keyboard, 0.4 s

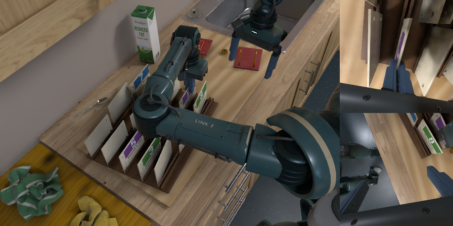R 173 630 700, -17 97 -18, -72 0 70, 110. L 1 780 769, 0 100 0, -89 0 46, 3. Base. Camera 878, -6 76 65, 100 8 0

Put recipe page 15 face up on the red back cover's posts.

R> q1 x8 L> r5 x3
